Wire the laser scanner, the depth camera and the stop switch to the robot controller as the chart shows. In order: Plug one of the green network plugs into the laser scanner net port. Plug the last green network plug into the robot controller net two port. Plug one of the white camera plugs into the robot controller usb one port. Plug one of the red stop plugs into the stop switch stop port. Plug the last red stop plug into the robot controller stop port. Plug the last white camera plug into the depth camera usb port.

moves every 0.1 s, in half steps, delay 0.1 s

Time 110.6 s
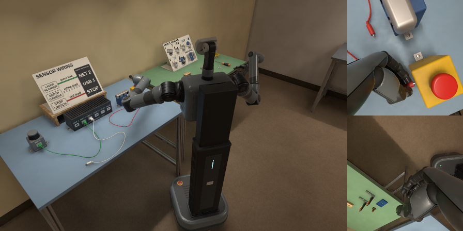C537 R629710692418527550517596476026t517525624i525568625m506568625r487541566e640719600 L429754674526561575541423548006t516468623i524446624m506445625r487460563e429703560

hold
Lr500500497
hold
hold
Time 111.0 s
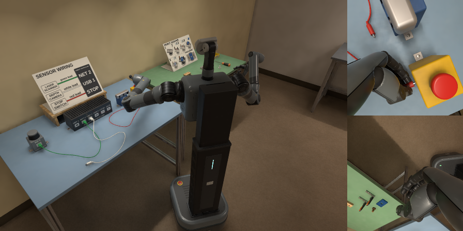C537 R629710692418527550517596476026t517525624i525568625m506568625r487541566e640719600 L429754674526561575541423548006t516468623i524446624m506445625r487460560e429703560

L501502502m500520488r500499498
L501502502497502499500
L498500501492506493500
L496498502487510486500r500499499
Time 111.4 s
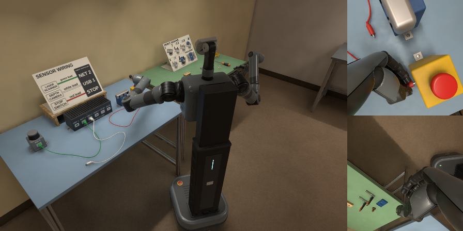C537 R629710692418527550517596476026t517525624i525568625m506568625r487541566e640719600 L429754674528562573542423549006t516468623i524446624m506445625r487459558e429703561

L495498504
L494500505
L492502506499500498500
L489502509
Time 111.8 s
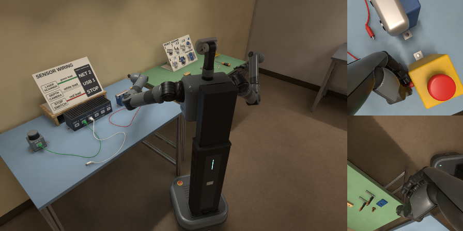C537 R629710692418527550517596476026t517525624i525568625m506568625r487541566e640719600 L429754674534564569539424551006t515468623i524446624m506445625r487458557e429701564

L488502512
L488500512
L486500513
L487502515
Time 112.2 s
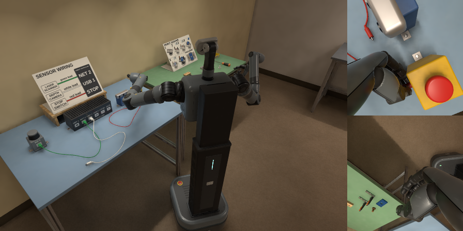C537 R629710692418527550516596476026t517525624i525568625m506568625r487541566e640719600 L428754675535564569539424551006t514468623i524446624m506444625r487458557e429701565

hold
L490500511t510462481m500521487r500499500
hold
hold
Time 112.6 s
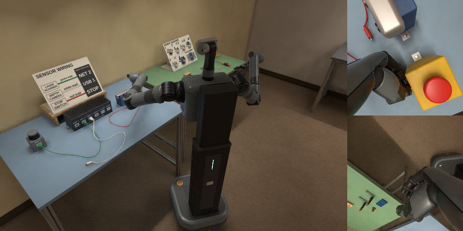C537 R629710692418527550516596476026t517525624i525568625m506568625r487541566e640719600 L428754675535564568539424552006t515468623i524446624m506444625r486458557e430701565

L494502507
L499502503
L502502499
L504502498
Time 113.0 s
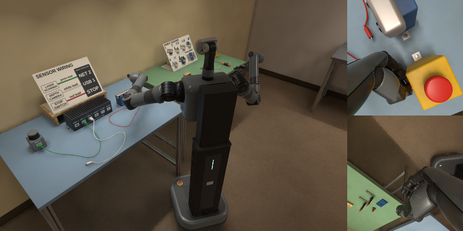C537 R629710692418527550517596476026t517525624i525568625m506568625r487541566e640719600 L428754675535564569539423551006t516468623i524446624m506445625r486457557e429701565

L504502498
L504502498
hold
hold
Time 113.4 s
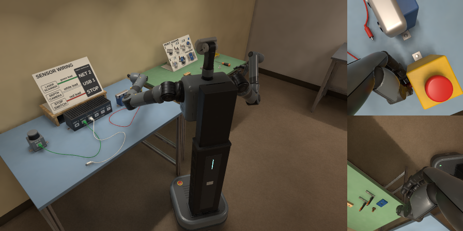C537 R629710692418527550517596476026t517525624i525568625m506568625r487541566e640719600 L428754675534564569539423551006t517468623i524446624m506445625r486457557e429701564

L502502499496500502500t503479493i499510496m500510495
L502502499495500504500t500499500i500501500m500501500
L503502501t500501500i500499500m500499500
L502500499t500501500i500498500m500498500
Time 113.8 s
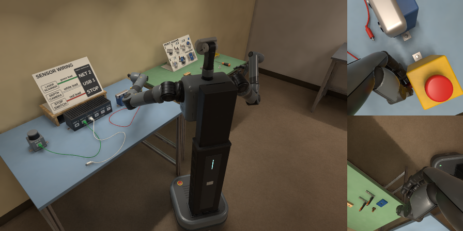C537 R629710692418527550517596476026t517525624i525568625m506568625r487541566e640719600 L428754674533565568540425553009t517470624i524445625m506444625r486457557e429701565

L500496496t500501499i500498499m500498499
L497490488t500501499i500497499m500498499
L493482479t500505499i501491500m500491499r500501504e485484481
L491476471t500503500i501491501m500492500r500501505
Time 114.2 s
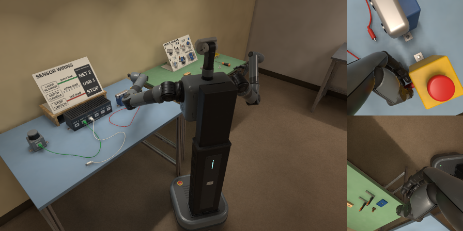C537 R629710692418527550517596476026t517525624i525568625m506568625r487541566e640719600 L428753673533566568540425553014t517472623i524442624m506442624r486457557e429701564

L496470462t500500501r500501505
L501468458r500501505
L500480471r500501504
L500494491r500501504
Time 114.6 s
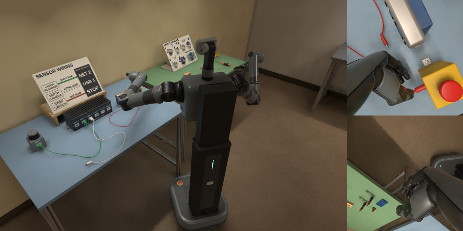C537 R629710692418527550517596476026t517525624i525568625m506568625r487541566e640719600 L427746665533566568540425553023t517473624i525434625m506434624r487459564e425697556

hold
hold
hold
hold
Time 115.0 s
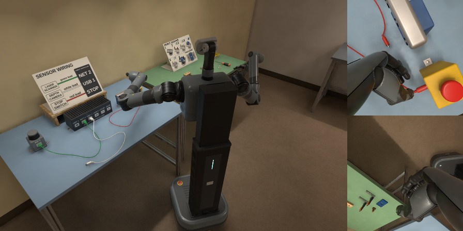C537 R629710692418527550517596476026t517525624i525568625m506568625r487541566e640719600 L427746665533566568540425553022t517473624i525434625m506434624r487460567e424696555

L502498490498508505500t500502500i500498500m500497500
L503498483497514508500
L502500475497522512500i500498500m500498500
L500498471497530517500
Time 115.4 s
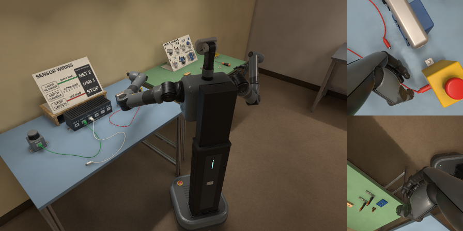C537 R629710692418527550517596476026t517525624i525568625m506568625r487541566e640719600 L428746662535568565547428551026t517474624i525433625m506432624r487460567e424695554

L497498469497532517500
L494498472497532517500
L492500473497532517500
L490500474495532518500
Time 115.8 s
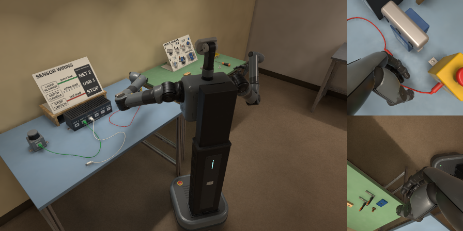C537 R629710692418527550517596476026t517525624i525568625m506568625r487541566e640719600 L427746655540574554567436538027t517475624i525432625m506432624r487460567e422692549

L488500475495532518500
L487500475497532517500
L487500477497532517500
L487500477495532518500
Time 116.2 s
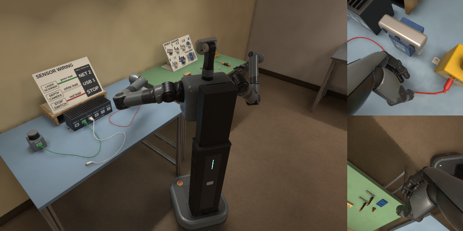C537 R629710692418527550517596476026t517525624i525568625m506568625r487541566e640719600 L424746649541581542582447522027t517475624i525432625m506432624r487460567e420687544

L486502478495532518500
L484502479497532517500
L484502479497532517500e495470485
L485502481497532517500
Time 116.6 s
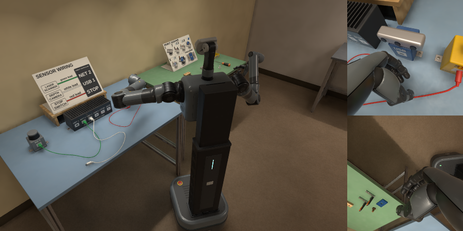C537 R629710692418527550517596476026t517525624i525568625m506568625r487541566e640719600 L421747644538588530591459502027t517475624i525432625m506432624r487460567e419682540

L483502481497532517500
L483504481497532517500
L481504482498532519500
L481506482498530519500
